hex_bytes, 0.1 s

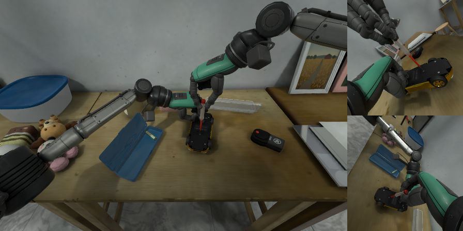R 76 254 332, 3 100 2, -93 2 37, 1, tips 14 38 124, 23 55 125, 6 53 125, -10 43 56, -22 41 51. L 85 368 388, 49 87 4, -87 49 -2, 0, tips 21 -44 80, 17 -50 125, 6 -43 74, -10 -40 66, -23 -39 60. Base. Head 5 25. Camera 419, -2 66 75, 100 2 0

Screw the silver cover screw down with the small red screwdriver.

8037F98007F97FA867FFF800800800800800800800800800800800800800800800800800800800800800FFF800800800800800800800800800800800800800800800800800800800800
